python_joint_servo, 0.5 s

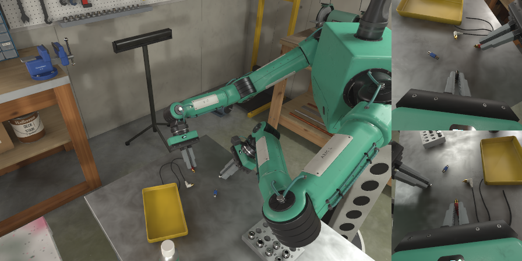R joints 55 -5 -54 56 -96 85 -76, 596 180 17, -38 61 -70, 85 53 -1, 9. L joints 67 49 -102 135 -159 94 109, 469 212 17, 61 18 -77, 29 -96 0, 9. Torso joints 656. Camera 488 916 750, 10 -79 -61, -99 -11 -1
right.servo_j([0.963, -0.079, -0.935, 0.974, -1.677, 1.483, -1.320])
right.gripper.move(0.009)
left.servo_j([1.174, 0.849, -1.773, 2.362, -2.773, 1.644, 1.901])
left.gripper.move(0.009)
torso.move(0.656)

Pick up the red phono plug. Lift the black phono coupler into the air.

right.servo_j([0.974, -0.025, -0.887, 1.154, -1.693, 1.435, -1.343])
right.gripper.move(0.000)
left.servo_j([1.296, 0.993, -1.723, 2.421, -2.655, 1.445, 1.630])
left.gripper.move(0.000)
